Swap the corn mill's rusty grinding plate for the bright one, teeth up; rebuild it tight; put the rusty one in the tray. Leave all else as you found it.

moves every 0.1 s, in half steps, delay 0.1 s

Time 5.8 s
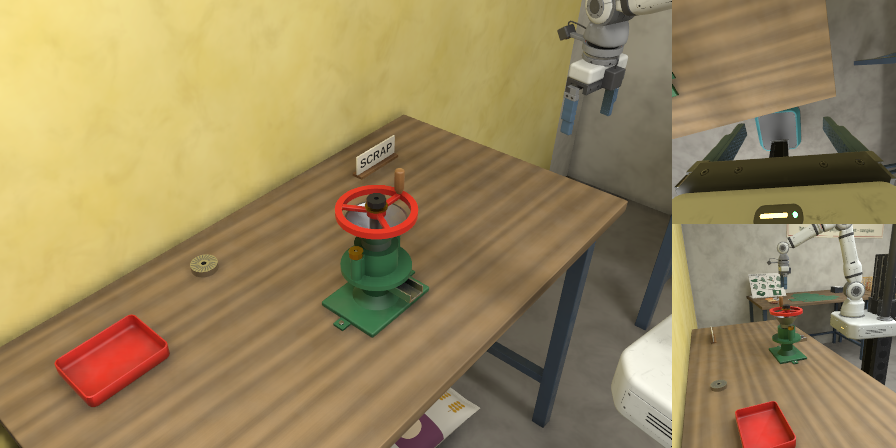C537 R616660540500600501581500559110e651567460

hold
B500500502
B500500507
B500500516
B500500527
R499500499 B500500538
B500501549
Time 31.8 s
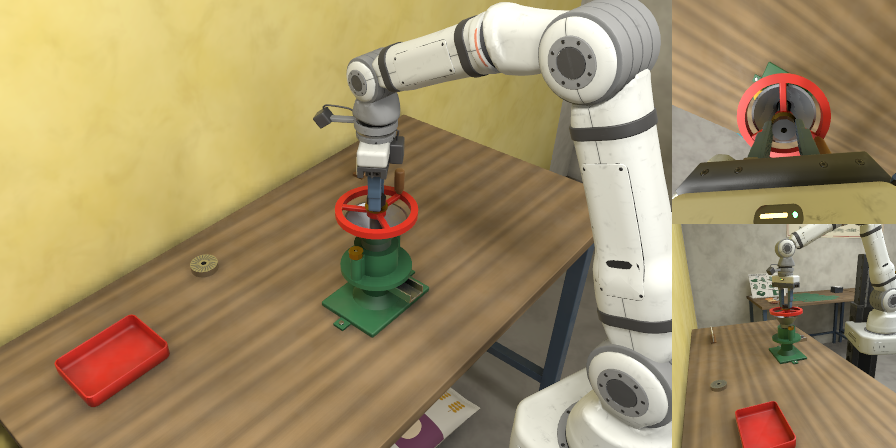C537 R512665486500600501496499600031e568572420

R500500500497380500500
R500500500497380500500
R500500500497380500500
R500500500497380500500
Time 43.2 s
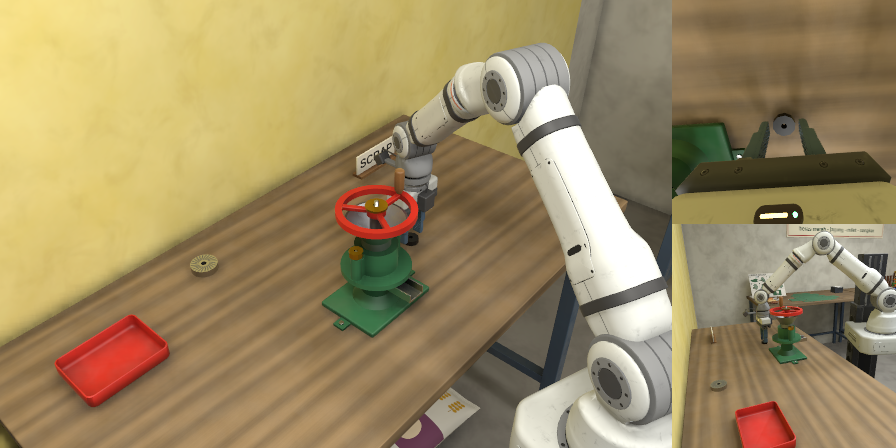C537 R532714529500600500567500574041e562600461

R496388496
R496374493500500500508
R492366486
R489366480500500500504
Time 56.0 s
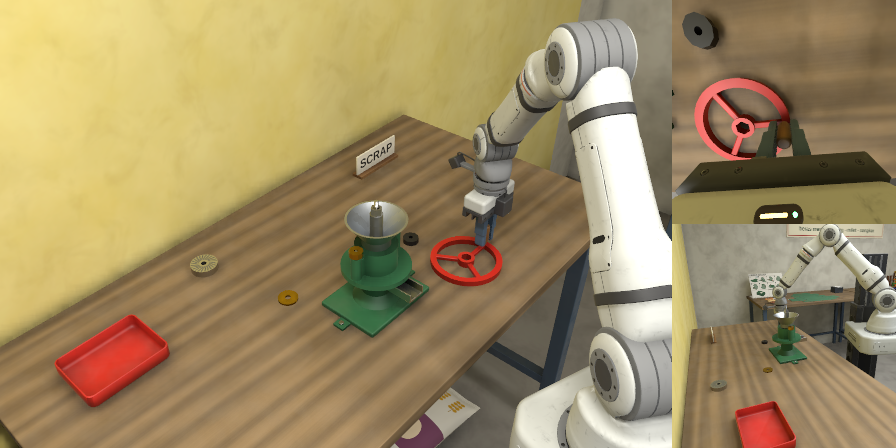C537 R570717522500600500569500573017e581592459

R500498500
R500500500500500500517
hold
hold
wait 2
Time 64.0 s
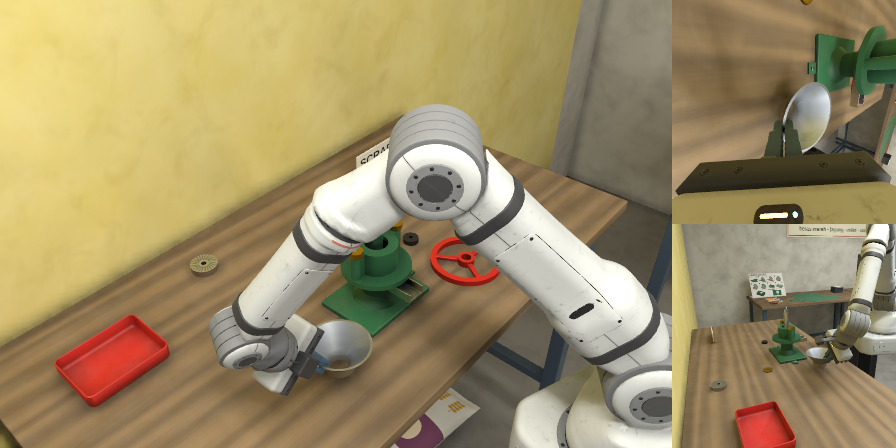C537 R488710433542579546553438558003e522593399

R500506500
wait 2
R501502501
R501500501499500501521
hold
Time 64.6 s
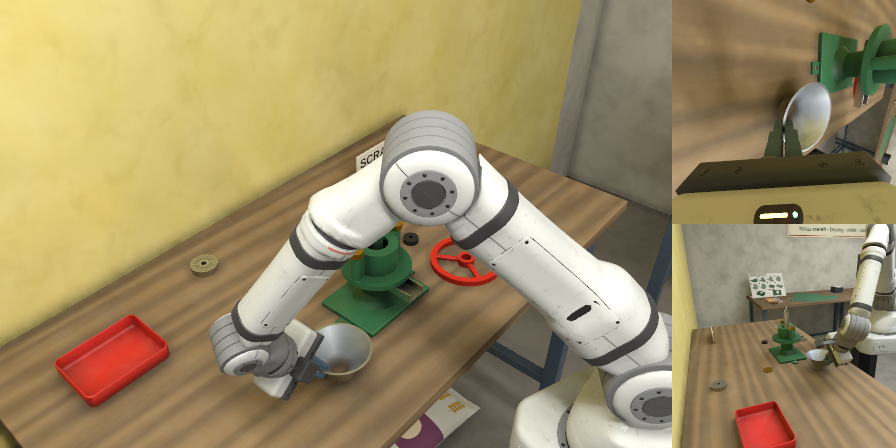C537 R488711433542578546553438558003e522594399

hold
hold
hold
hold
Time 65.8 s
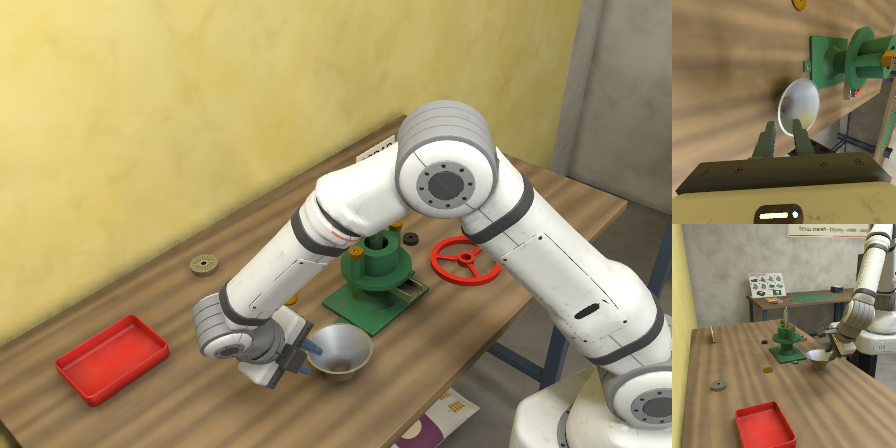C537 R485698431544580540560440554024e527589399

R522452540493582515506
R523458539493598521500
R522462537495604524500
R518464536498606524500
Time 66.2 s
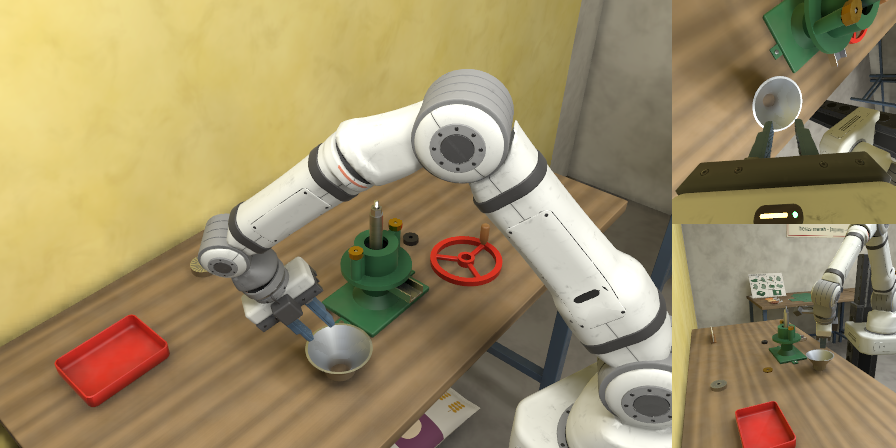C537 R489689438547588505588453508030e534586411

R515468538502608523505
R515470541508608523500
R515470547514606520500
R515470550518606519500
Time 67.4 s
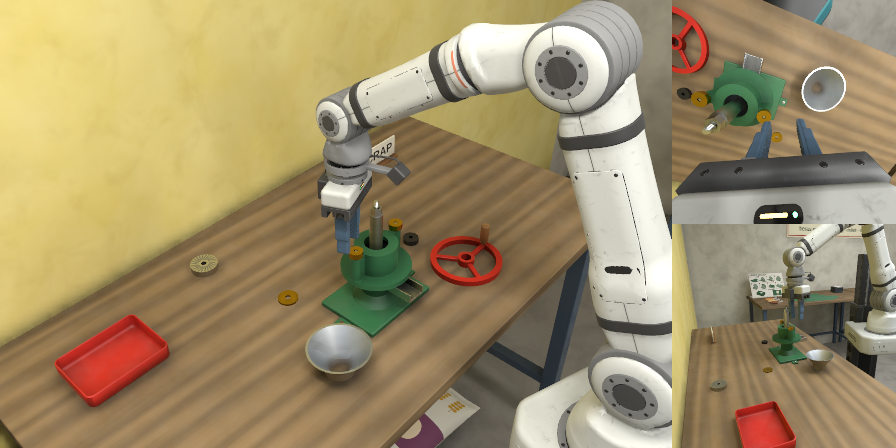C537 R501673471499600498456498410035e563573417

R516520534504518499500
R510528516
R503528506
R500518500
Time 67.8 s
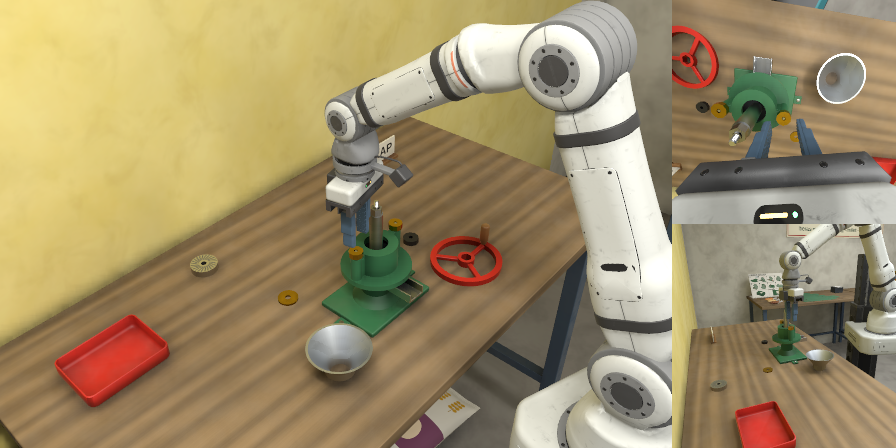C537 R503678476500600500449500414035e562574420

hold
hold
hold
R499512501
R499526501
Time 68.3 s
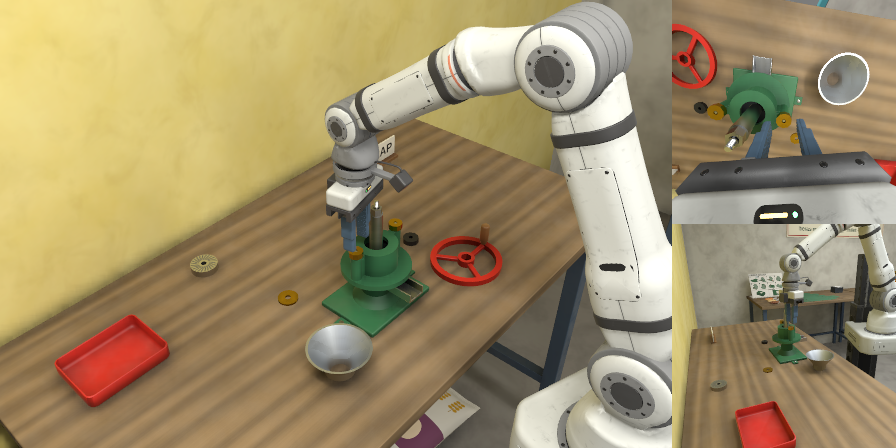C537 R503679476500600500450500414035e561574421

R499532501
R500528500
R500516500501500499500
hold
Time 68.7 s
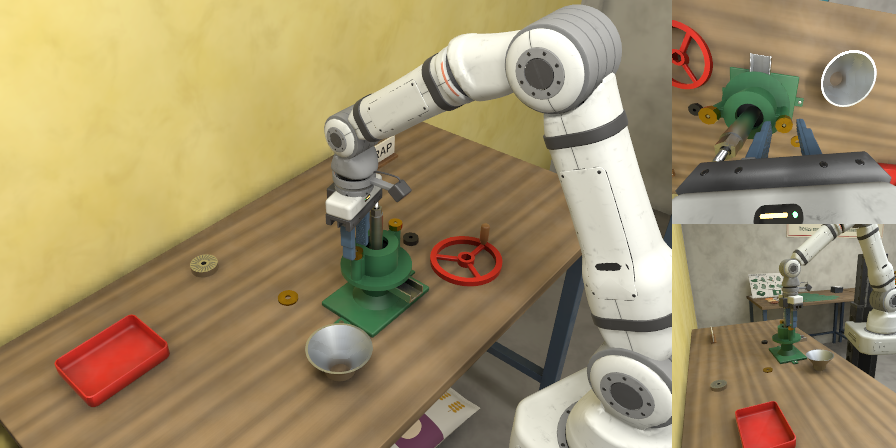C537 R503685476500600500450500414035e559576423

R500500500
R500500500500500500465
hold
hold
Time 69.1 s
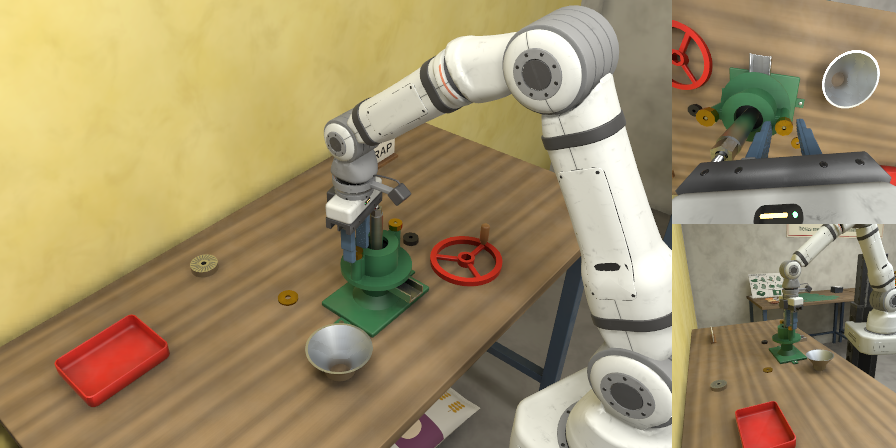C537 R503685476500600500450500414031e559576423

hold
hold
hold
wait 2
R500500500499454501500
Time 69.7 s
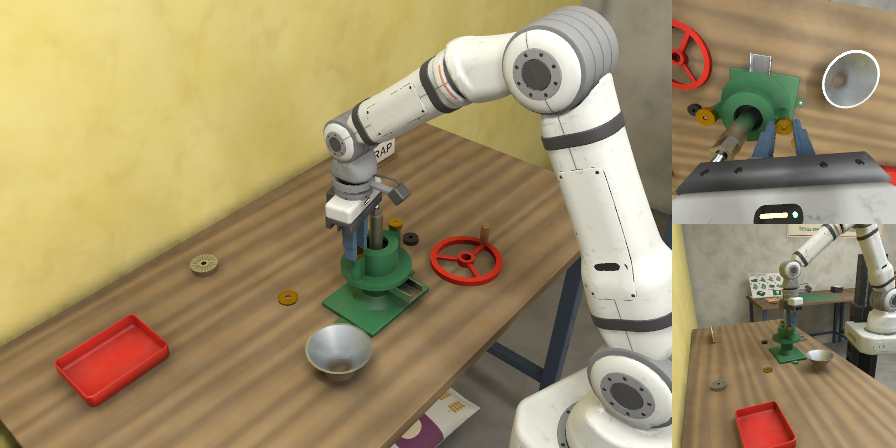C537 R503685476500600500450500414024e559576423

R500500500499408501500
R500500500499384501500
R500500500500382500500
R500500500499382501500
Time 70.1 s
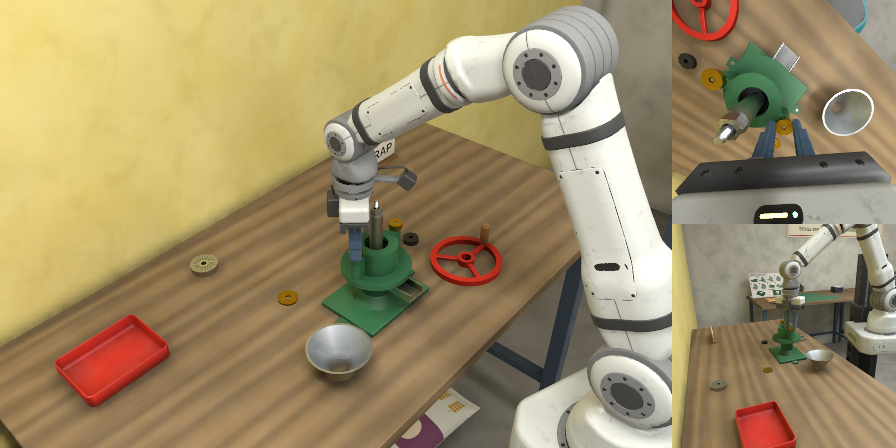C537 R503685476500600500518500402024e559576423

R500500500499380501500
R501500501499380501500
R501500501500382500500
R501500501500382500500
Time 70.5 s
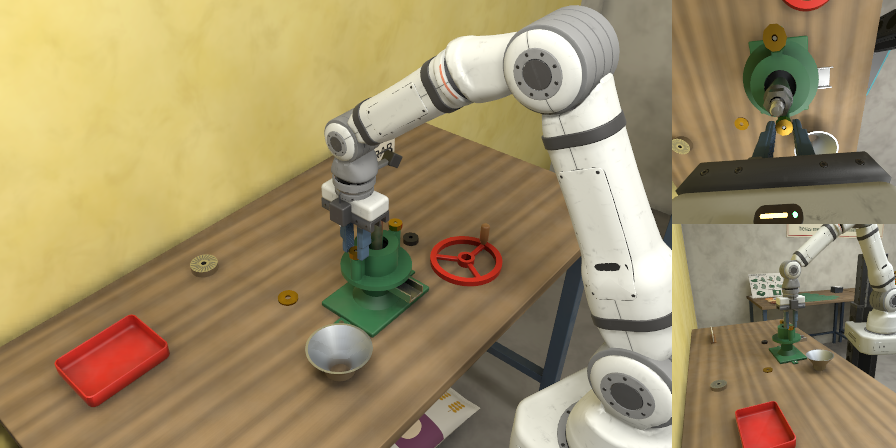C537 R503685476500600500585500447024e559576423

R501500501500382500500
R501500501500380500500
R500500500500380500500
R500500500500380500500
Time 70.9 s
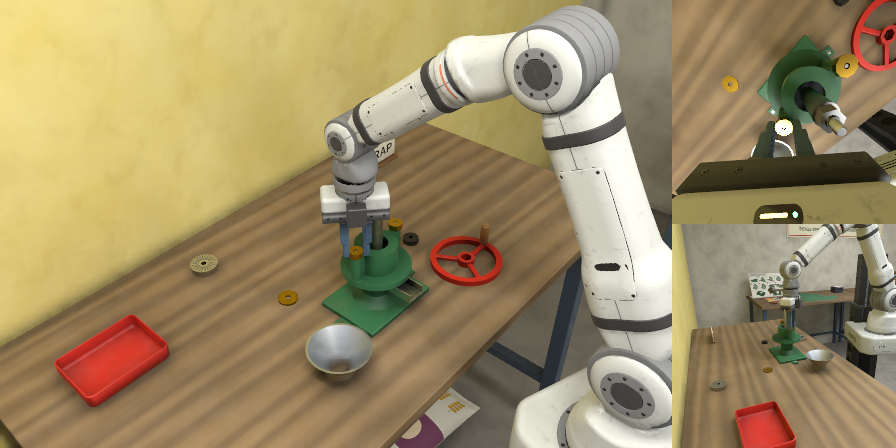C537 R503685476500600500596500528024e559576423

R500500500499382501500
R500500500497382500500
R500500500497382500500
R500500500499380501500
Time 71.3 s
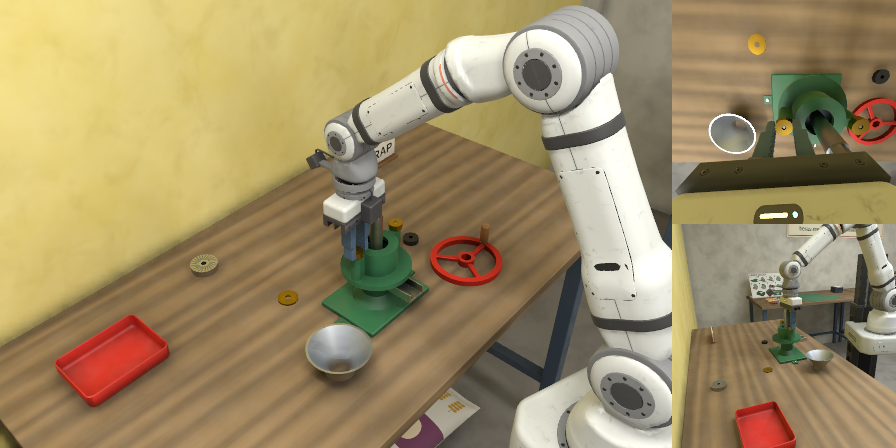C537 R503685476500600500545500589024e559576423

R500500500499380501500
R500500500499382501500
R500500500499382501500
R500500500499382501500
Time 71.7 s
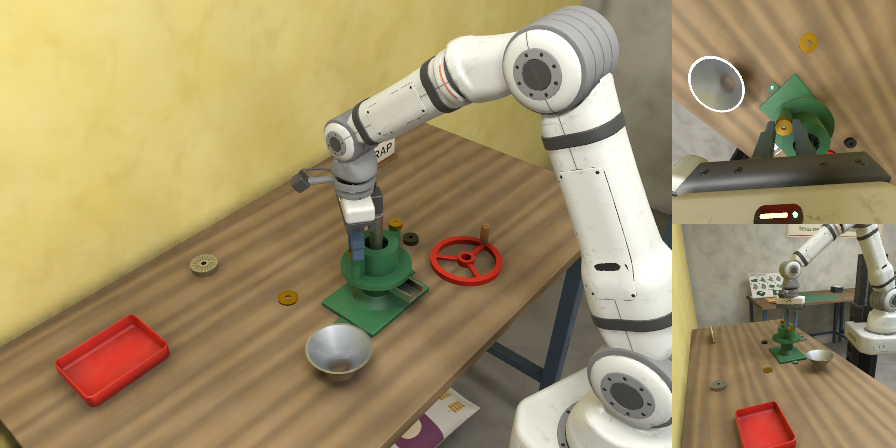C537 R503685476500600500464500593024e559576423

R500500500499380501500
R500500500499380501500
R500500500499382501500
R500500500499382501500
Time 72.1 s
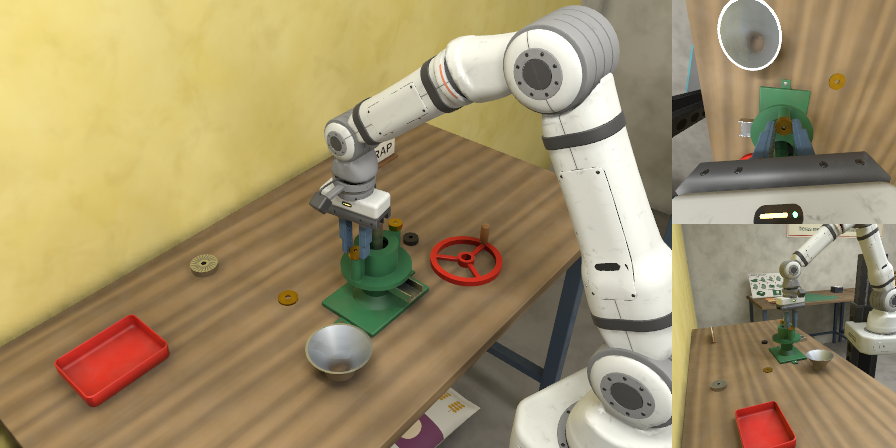C537 R503685476500600500407500536024e559576423

R500500500500380500500
R500500500500380500500
R500500500500388500500
R500500500500428500500
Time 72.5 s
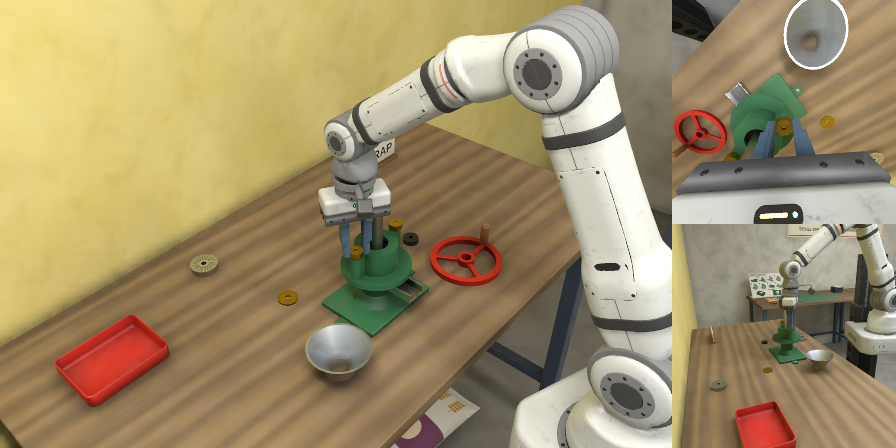C537 R503685476500600500410500457024e559576423

R500500500500470500500
hold
hold
R500500500500500500510
R500500500500500500509
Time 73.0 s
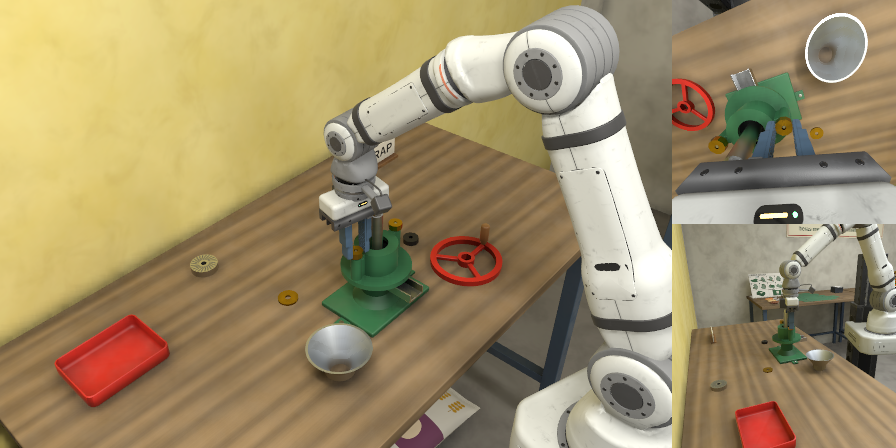C537 R503685476500600501416500445024e559576423

hold
hold
R500500500500508500500
R500498500500548500500
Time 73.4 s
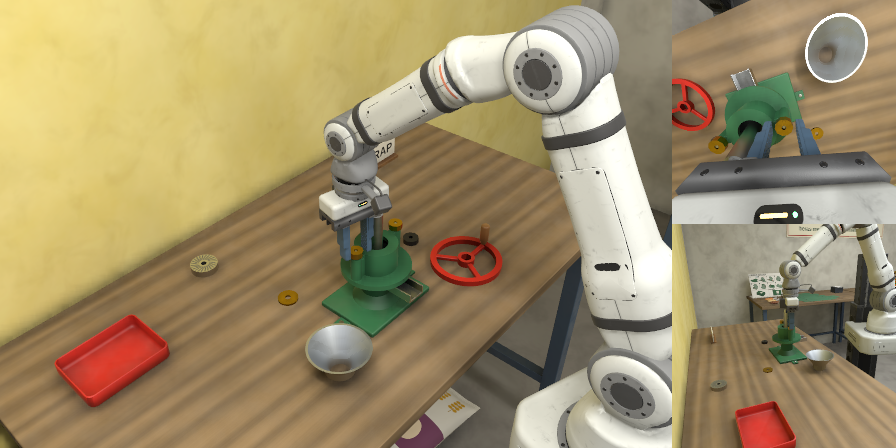C537 R503685476500600501416500446033e559576423

R500498500500590500500
R500500500500614500500
R500500500500618500500
R500500500501620499500
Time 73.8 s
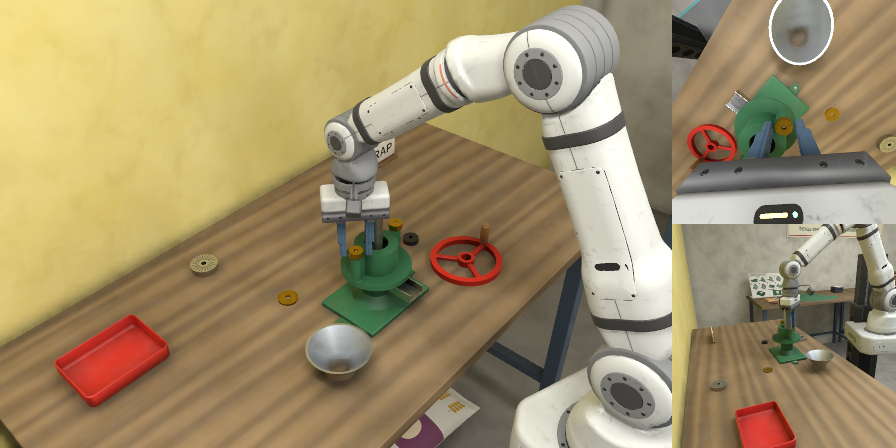C537 R503685476500600500401500514033e559576423

R500500500501620499500
R500500500501620499500
R500500500500618500500
R500500500500618500500
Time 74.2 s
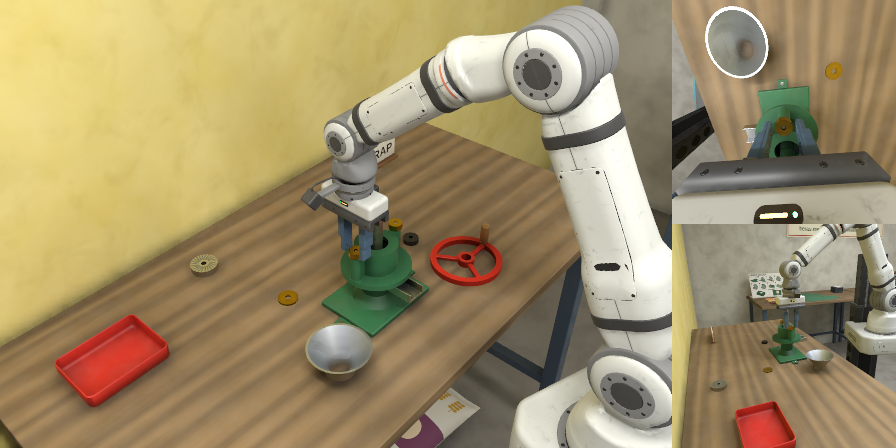C537 R503685476500600500444500583033e559576423

R500500500500620500500
R500500500501620499500
R500500500501620499500
R500500500500620500500
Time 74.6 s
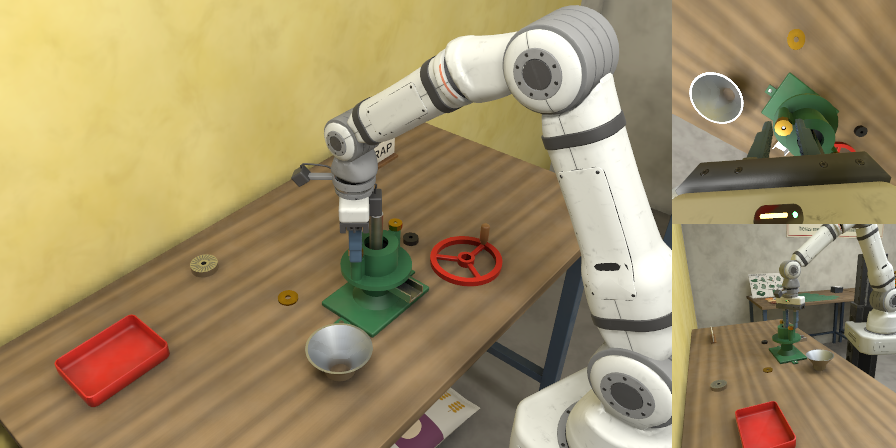C537 R503685476500600501524499597033e559576423

R500500500500620500500
R500498500500620500500
R500498500501618499500
R500500500501618499500
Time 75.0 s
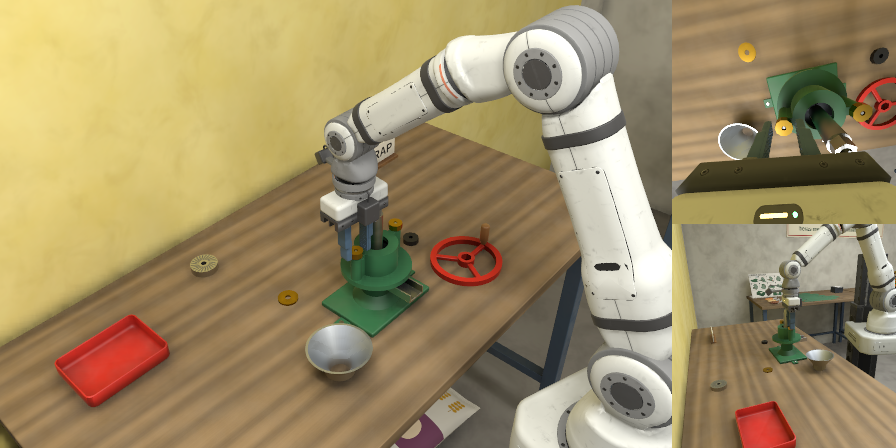C537 R503685476500600500588500547033e559576423

R500500500500620500500
R500500500500620500500
R501500499500620500500
R500500500501620499500
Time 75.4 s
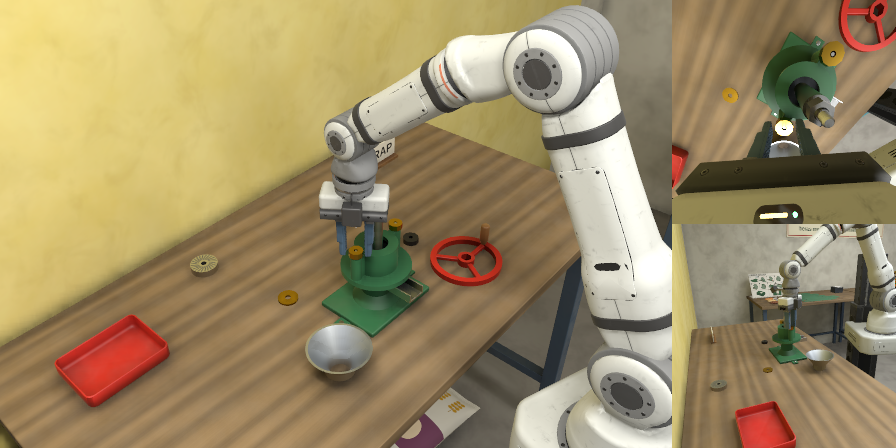C537 R503685476500600500594500466033e559576423

R500500500501612499500
R500500500500572500500
R500500500500530500500
hold
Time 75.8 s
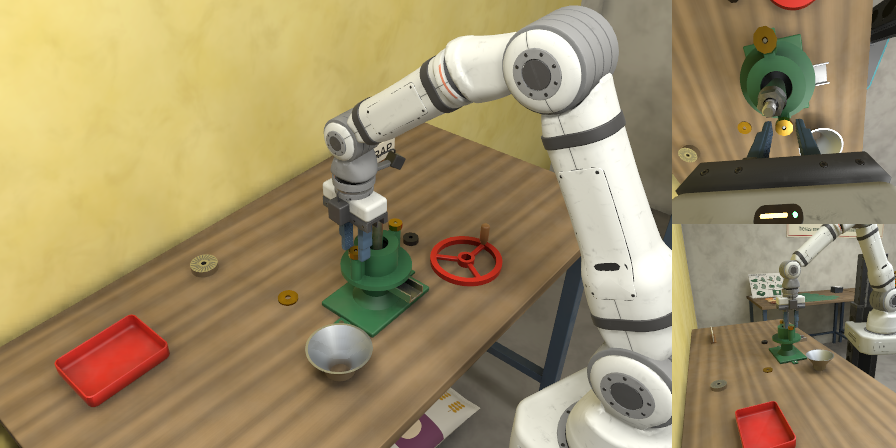C537 R503685476500600500564500423033e559576423

R500498500500500500467
hold
hold
R500500500
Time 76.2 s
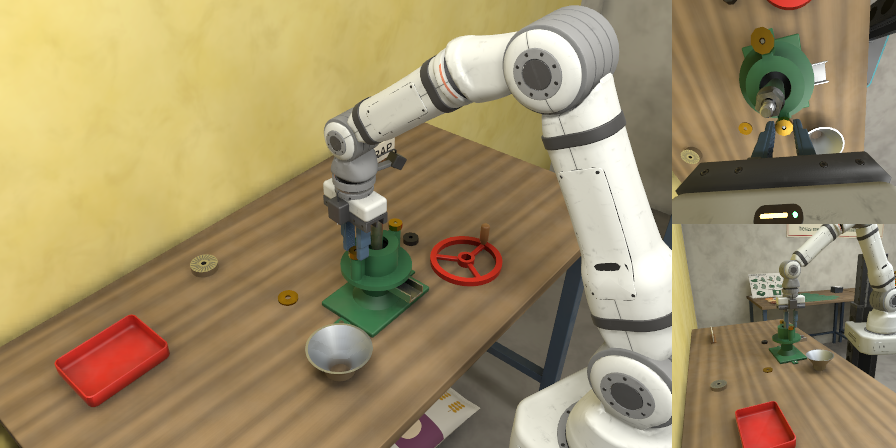C537 R503685476500600500563500423025e559576423

R500500500500492500500
R500500500500452500500
R500500500500410500500
R500500500499386501500
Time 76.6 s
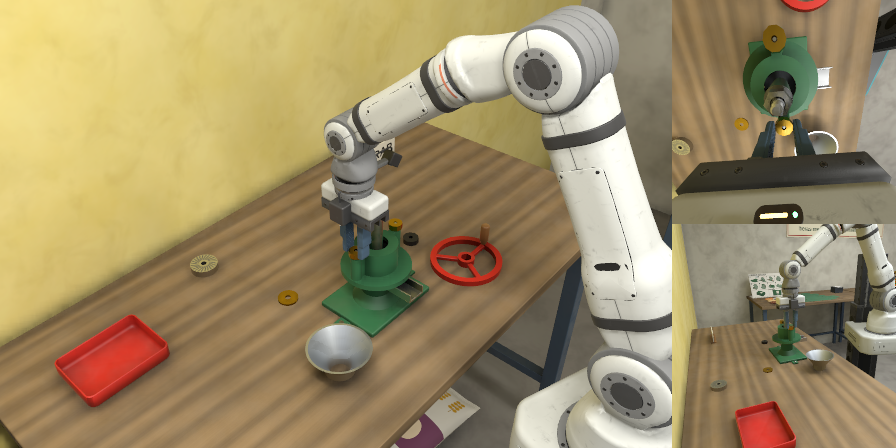C537 R503685476500600500584500446025e559576423

R500500500499382501500
R500500500499380501500
R500500500499380501500
R500500500499380501500
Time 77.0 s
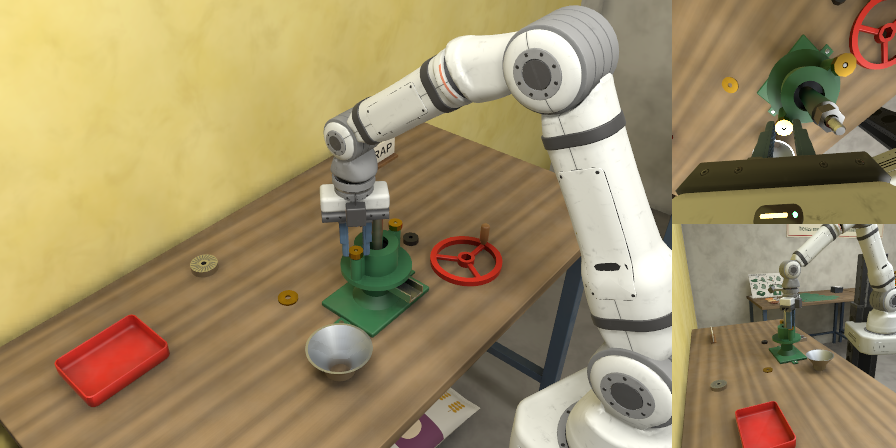C537 R503685476500600500597500526025e559576423

R500500500499382501500
R500500500499382501500
R500500500499380501500
R500500500499380501500
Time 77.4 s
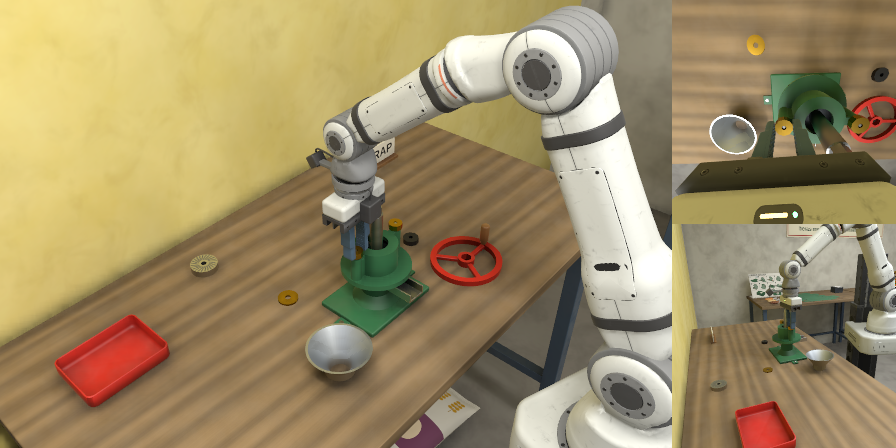C537 R503685476501600500546500589025e559576423

R500500500499380501500
R500500500499380501500
R500500500499380501500
R500500500497380500500
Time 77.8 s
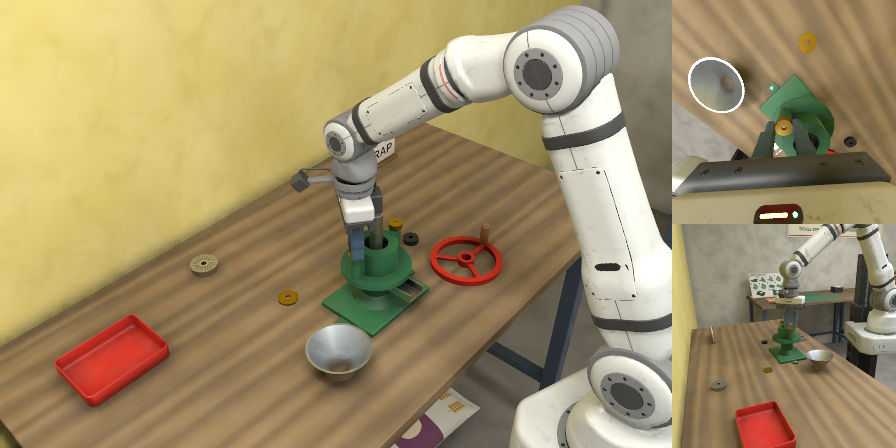C537 R503685476500600501465499594025e559576422

R500500500497380500500
R500500500497380500500
R500500500499382501500
R500500500499382501500
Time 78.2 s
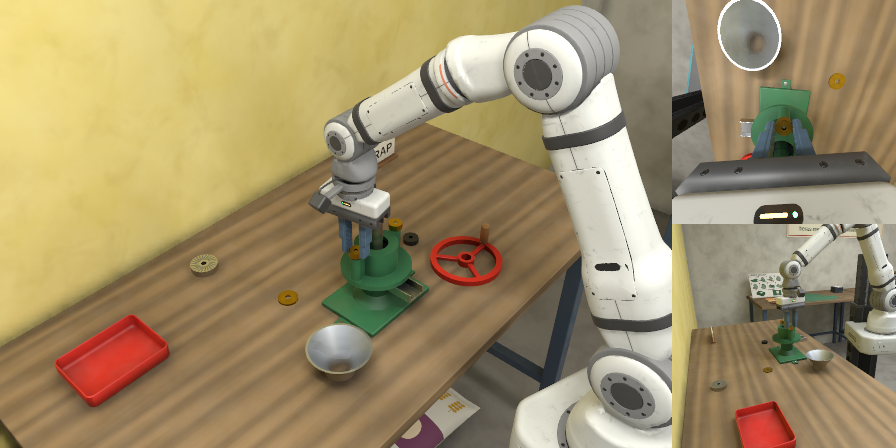C537 R503685476500600500407500537025e559576423

R500500500499380501500
R500500500499380501500
R500500500500388500500
R500500500500426500500
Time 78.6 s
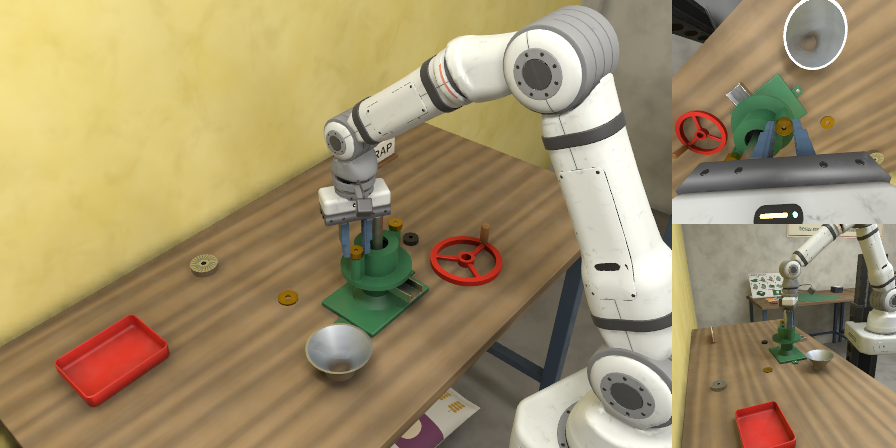C537 R503685476500600500410500457025e559576423

hold
hold
hold
R500500500500500500510
R500500500500500500508
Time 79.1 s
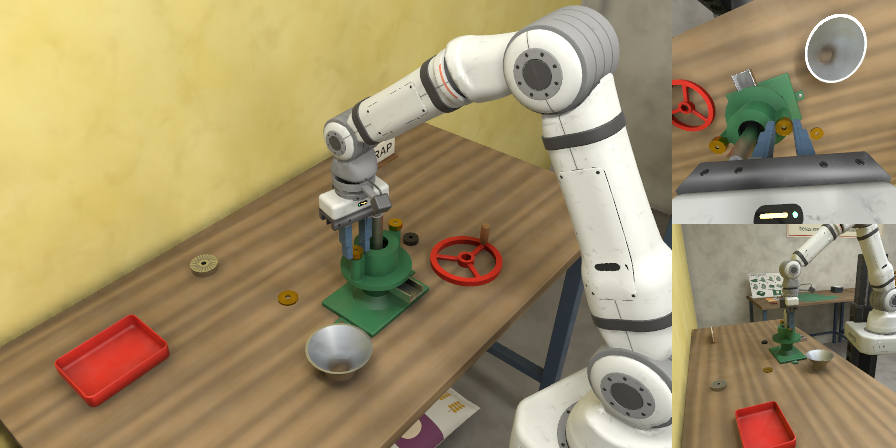C537 R503685476500600500416500445025e559576423

hold
hold
R500500500500524500500
R500500500500570500500
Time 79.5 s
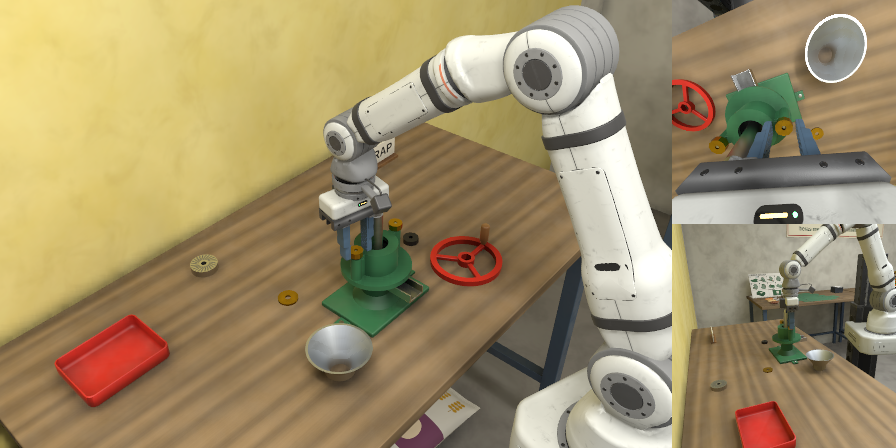C537 R503685476500600500414500450033e559576423

R500500500500604500500
R500500500501618499500
R500500500501620499500
R500500500501620499500
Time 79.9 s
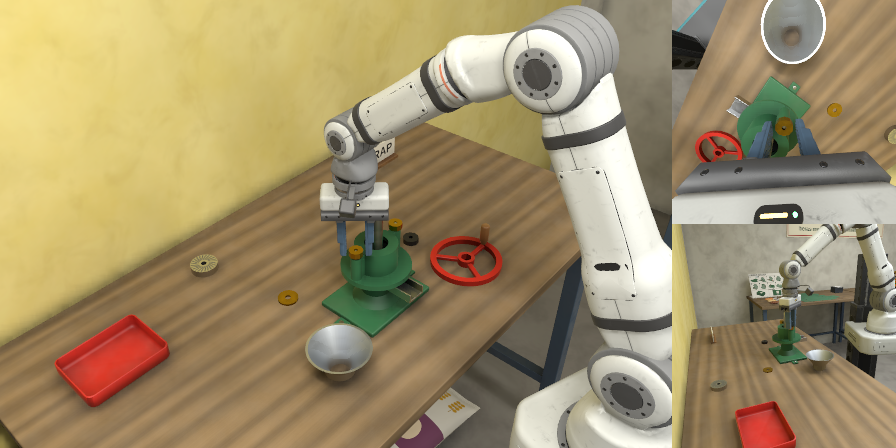C537 R503685476500600500403500524033e559576423

R500498500500620500500
R500498500500618500500
R500500500501618499500
R500500500501620499500
